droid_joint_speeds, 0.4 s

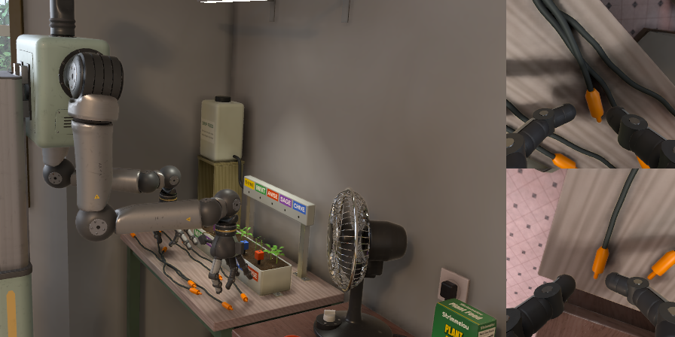R joints -5 -2 11 104 -33 -101 -5, 410 -279 69, -4 -9 -100, 90 44 -7, 25, tips 0 -23 145, 23 98 133, 0 21 146, -23 98 133. L joints 0 9 -28 97 31 -96 -54, 425 175 45, 0 10 -100, -63 77 8, 26, tips 0 23 145, 23 -102 129, 0 -21 147, -23 -102 129. Torso joints 917. Base. Camera -318 -1597 751, 51 83 -22, 86 -51 5

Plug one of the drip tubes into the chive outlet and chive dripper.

[0.00, 0.00, 0.00, 0.00, 0.00, 0.00, 0.00, 0.80, 0.000, 0.000, 0.000, 0.000, 0.000, 0.000, 0.000, 0.000, 0.000, 0.000, 0.000, 0.000, 0.05, -0.12, 0.04, -0.25, -0.05, 0.18, -0.02, 0.80, 0.000, 0.000, 0.000, 0.000, 0.000, 0.000, 0.000, 0.000, 0.000, 0.000, 0.000, 0.000, 0.000, 0.000, 0.000, 0.000]
